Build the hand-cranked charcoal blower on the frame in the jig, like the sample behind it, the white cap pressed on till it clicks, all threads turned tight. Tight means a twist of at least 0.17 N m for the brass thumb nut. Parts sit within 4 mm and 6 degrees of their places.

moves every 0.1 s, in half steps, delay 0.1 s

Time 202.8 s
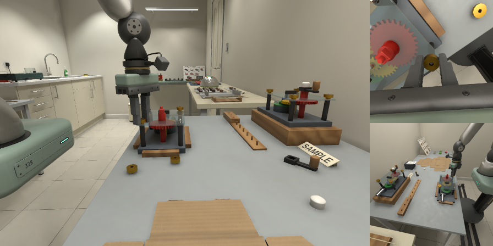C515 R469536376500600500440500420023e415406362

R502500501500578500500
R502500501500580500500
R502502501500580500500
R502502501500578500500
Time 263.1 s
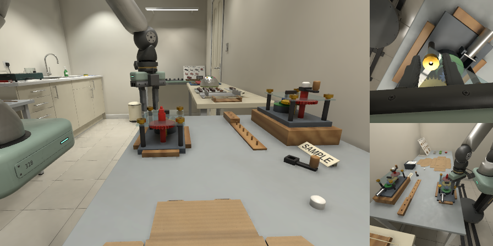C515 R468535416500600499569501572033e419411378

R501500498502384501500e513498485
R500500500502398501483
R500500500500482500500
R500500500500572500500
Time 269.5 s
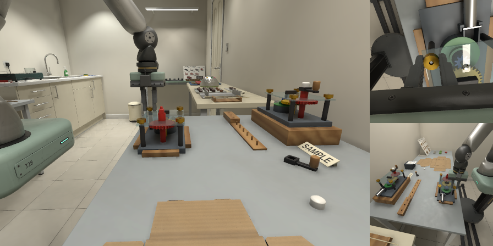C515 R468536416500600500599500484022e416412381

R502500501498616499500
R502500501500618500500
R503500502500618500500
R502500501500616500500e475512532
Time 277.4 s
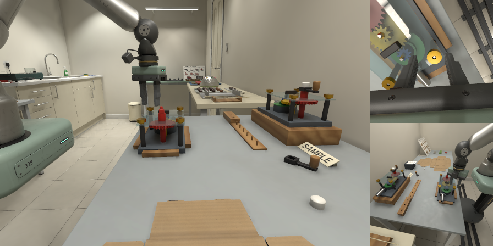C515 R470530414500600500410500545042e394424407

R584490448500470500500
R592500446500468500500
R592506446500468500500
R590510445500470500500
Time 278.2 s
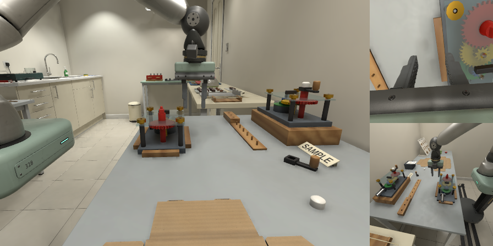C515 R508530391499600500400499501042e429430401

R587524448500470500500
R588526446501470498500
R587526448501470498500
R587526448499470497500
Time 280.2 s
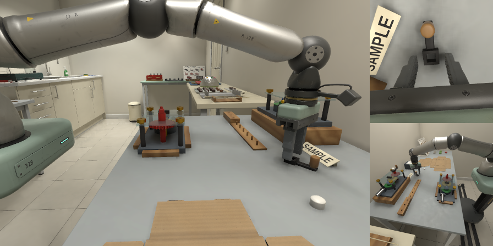C515 R564554357500600500421500439042e478470371

R500514500
R500506500
hold
R500500500500500500460
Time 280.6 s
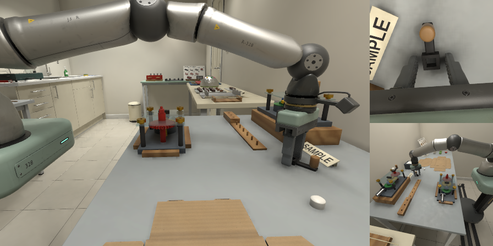C515 R564557357500600500421500439042e479472371

R500500500500500500460
R500500500500500500472
hold
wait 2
R500482500
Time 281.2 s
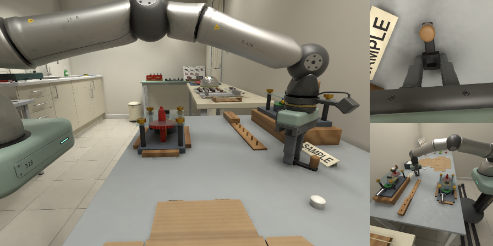C515 R564557357500600500421500439025e479472371

R492464502500502500500
R466452511500508500500
R440448521500514500500
R421450527500516500500
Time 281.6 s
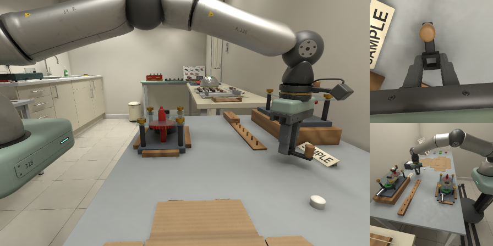C515 R560549359500600500418500442025e476465374

R411456528499518502500e432420556
R407458531499520502500
R406460532499522502500
R405460530499522502500
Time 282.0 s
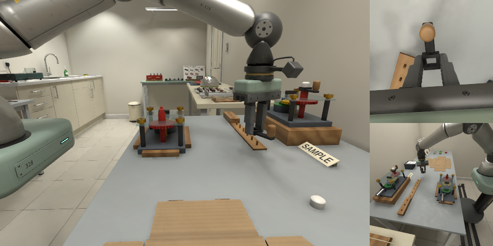C515 R540539366500600500411501455025e461447385

R407460531499520502500
R407460531499520502500
R407460531499520502500e415446521
R407460531499520502500e411450516
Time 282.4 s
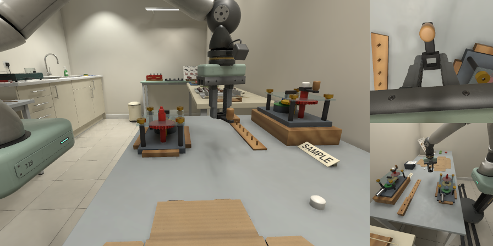C515 R519530372500600500405500469025e443431391

R407460531499522502500e409452506
R407462531500522500500e407452498
R409468532500520500500
R412484531499520502500
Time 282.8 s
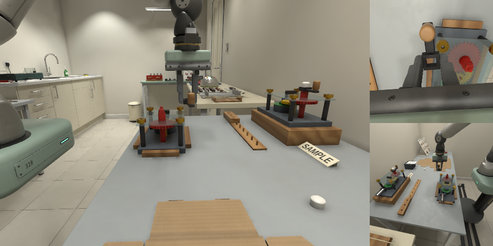C515 R498522379501600500401501485025e423420392

R418500528499518502500
R444514519500512500500
R467520509500506500500
R488514505499504502500
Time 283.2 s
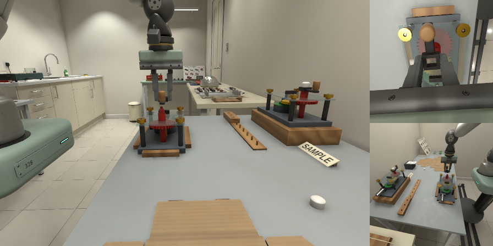C515 R483522384500600500400500497025e408414390

R496504503
hold
hold
R499506502500502500500
R501514503500506500500
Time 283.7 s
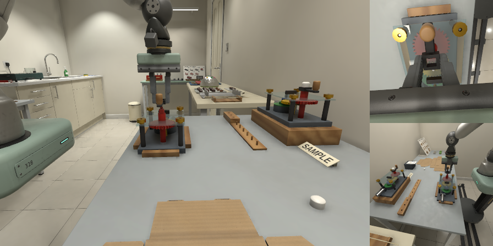C515 R482524385500600500400500498025e407414391

R501518503
R500518500
R500516500
R500512500
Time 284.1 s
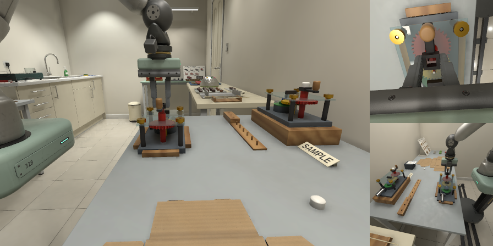C515 R482527385500600500400500500025e409416393

R500506500
hold
hold
R500508500
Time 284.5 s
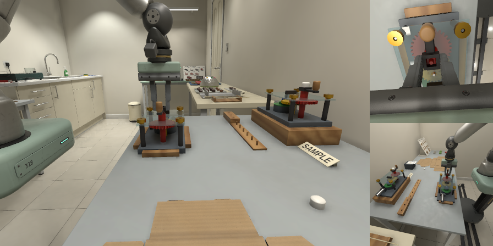C515 R482529385500600500400500500025e410416394

R500514500
R500510500
hold
hold
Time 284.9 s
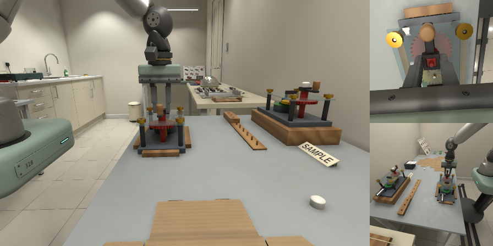C515 R482531385500600500400500500025e411417394

R500502500500500500511
hold
hold
hold
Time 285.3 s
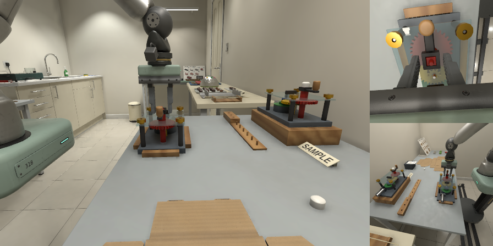C515 R482531385500600500400500500036e411417394

R500490500
R500472500
R507452492e481486485
R522434480e487486479
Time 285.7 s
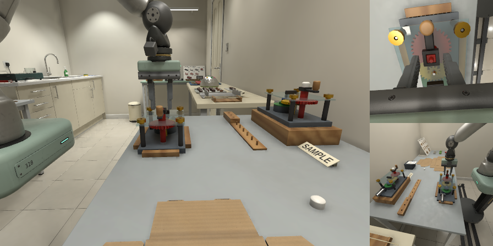C515 R482527385500600500400500500036e409416393

R544440463e512492479
R563464441e547506490
R576494430500498500500e573520500
R579516429
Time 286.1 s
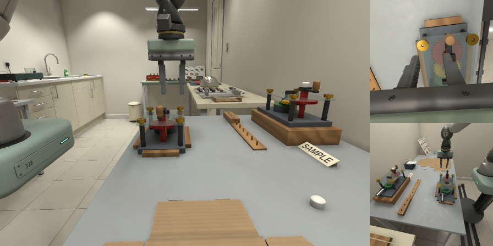C515 R493516375500600500400500500036e412415389

R579530429500498500500
R579536429
R577536428500498500500
R576536430
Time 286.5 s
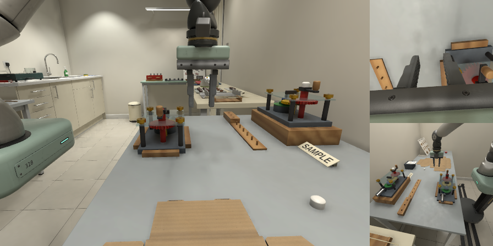C515 R511523359499600500400499499036e433423388

R575538432501498498500
R576538430
R576536430499498497500e579558466
R578538431
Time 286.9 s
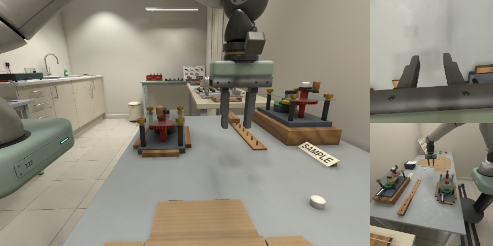C515 R527531343499600500400499497036e452434382

R577538433
R576538430501498498500
R572538433
R568540440498498499500
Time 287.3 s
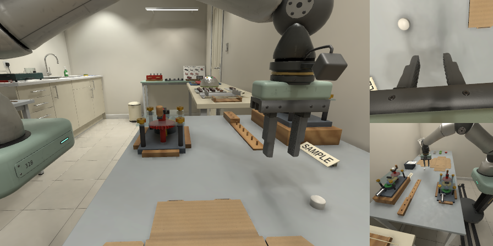C515 R544540328499600500400499496036e469448371

R554540452
R535534469
R517522486
hold
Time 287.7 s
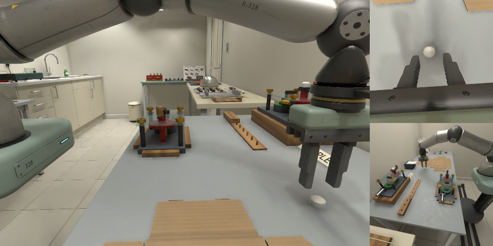C515 R554548318499600500400499495036e478461359

R503500499
hold
R500500500
R499508502
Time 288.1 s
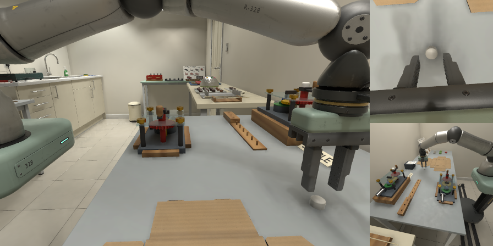C515 R555548318500600500400500495036e479462358

R501524503
R502534501
R502534501
R500526500e505518503
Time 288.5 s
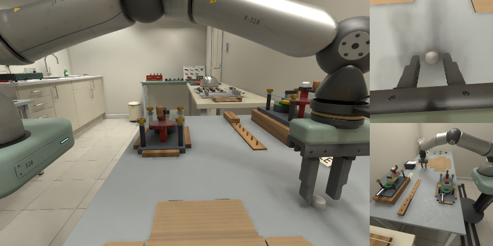C515 R555554318500600500400500495036e479464358

R500512500e503510504
Re502502501
hold
R500500500500498500464
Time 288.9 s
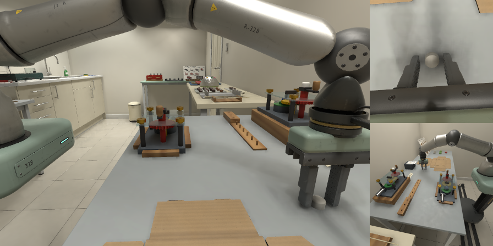C515 R555556319500600500400500495036e480467359

hold
hold
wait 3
R499482502
R494464506
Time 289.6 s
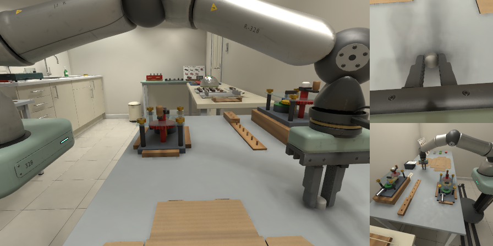C515 R555556319500600500400500494021e480467359

R473452524
R451448543
R436448558
R430454564e443432564
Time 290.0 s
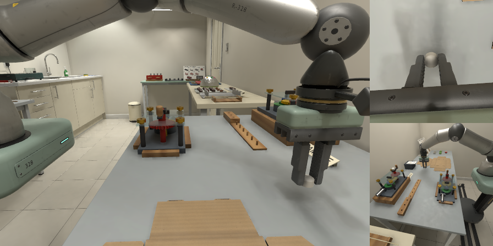C515 R549546324500600500400500494021e475456365

R426458566
R425460568
R426460566
R425462568
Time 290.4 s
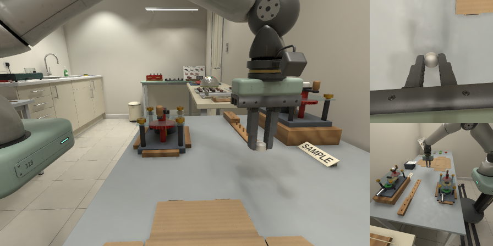C515 R533537338501600500400500494021e461441378

R426462566
R426460566e419452535
R428460567
R427460569
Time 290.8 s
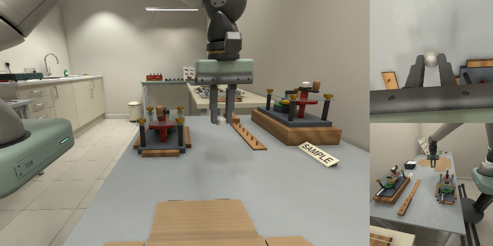C515 R517528353500600500400500494021e443428386

R426460566
R426462566
R425468568
R425476568e418470500
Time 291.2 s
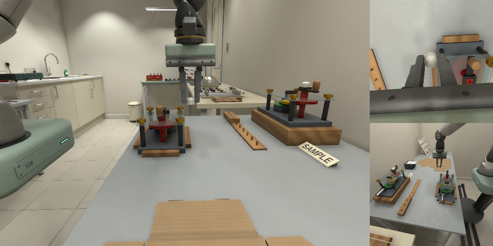C515 R500519368500600500400500494021e423418389

R430500564
R438524557
R461534538
R480530519
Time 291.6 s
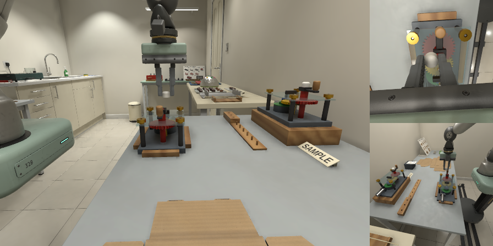C515 R485519382500600499400500494021e408413389

R493518508
R497506501
hold
hold
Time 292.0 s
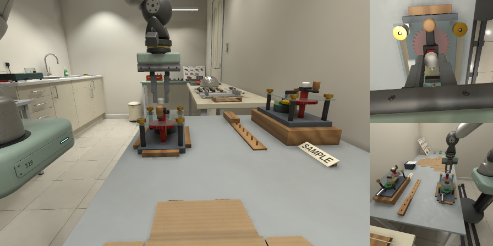C515 R482523385500600500400500494021e407414391

R500506500
R501512498
R501514498
R500512500
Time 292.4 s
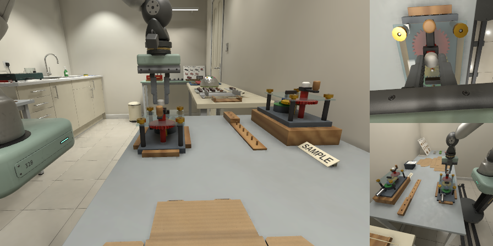C515 R482525385500600500400500494021e408414391

R500510500
R500510500
hold
hold
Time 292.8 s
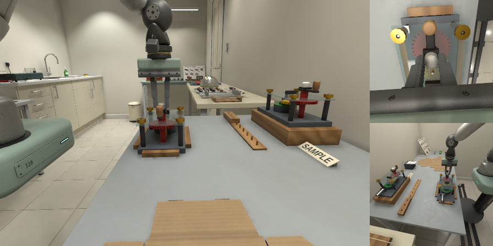C515 R482527385500600500400500494021e409415392

R498510499
R498514499
R498518499
R498522499
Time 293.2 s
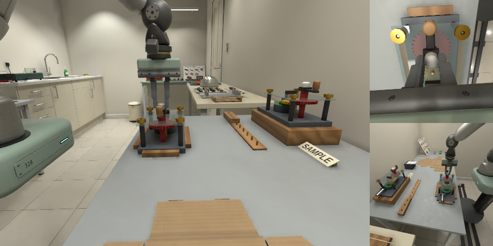C515 R482527385500600500400500494021e409415392

hold
R497520501
hold
hold
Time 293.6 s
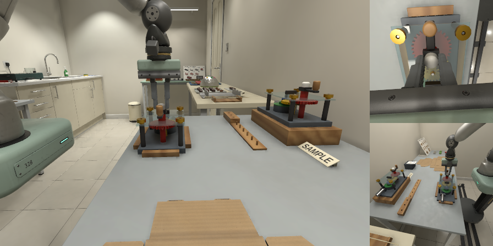C515 R482527385500600500400500494021e410415392

R498512499
R498504499
R498498499
R500492500
R500492500
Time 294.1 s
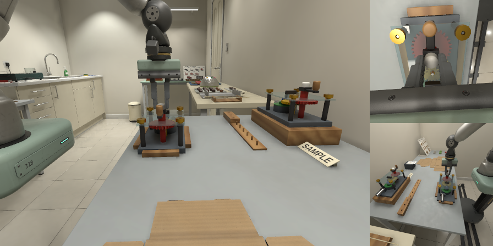C515 R482527385500600500400500494021e409415392

hold
hold
hold
R500504500
R500508500
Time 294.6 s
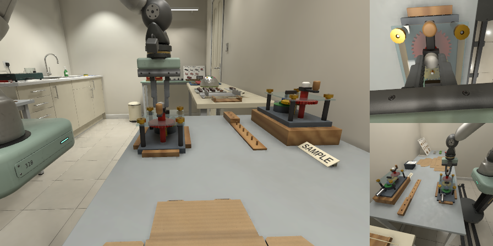C515 R482526385500600500400500494021e409415391

hold
hold
R500500500
hold
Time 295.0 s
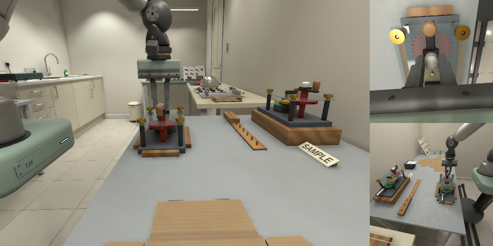C515 R482527385500600500400500494021e409415392

R500500500500500500511
hold
hold
hold
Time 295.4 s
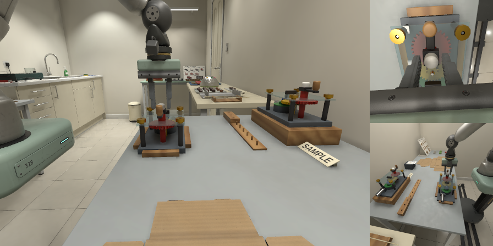C515 R482527385500600500400500494032e409415392

R500498500
R500488500
R500474500500500500538
R495456497
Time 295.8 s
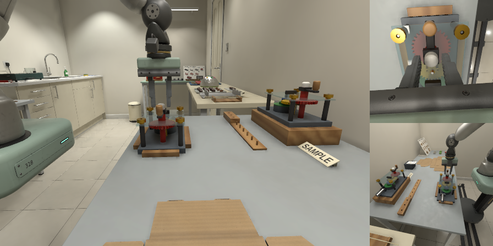C515 R482525385500600500400500494033e409415391

R485442494e462478470
R475432491
R472430489
R476446489
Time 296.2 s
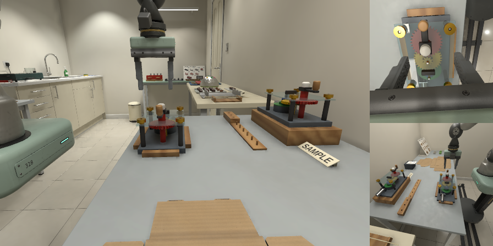C515 R478512383500600500400500494070e401410384

R483464493
R493482496
hold
R500500500
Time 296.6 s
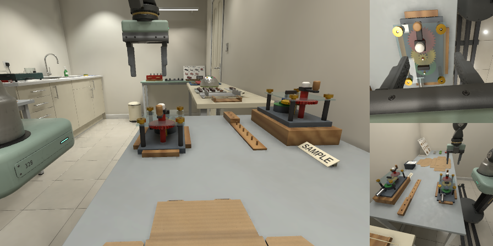C515 R475505382500600500400500494070e394406375

hold
hold
hold
hold
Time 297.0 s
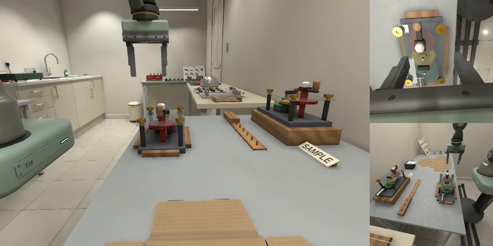C515 R475505382500600500400500494070e394406375

hold
hold
hold
hold
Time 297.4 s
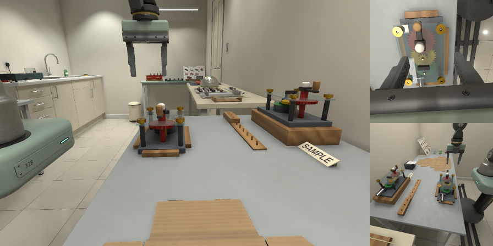C515 R475505382500600500400500494070e394406375

hold
hold
hold
hold
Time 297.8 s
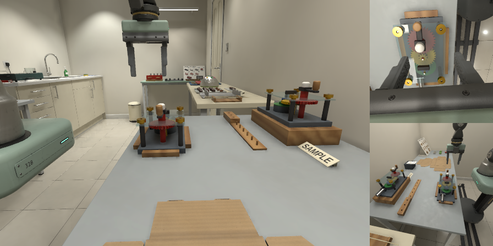C515 R475505382500600500400500494070e394406376

done
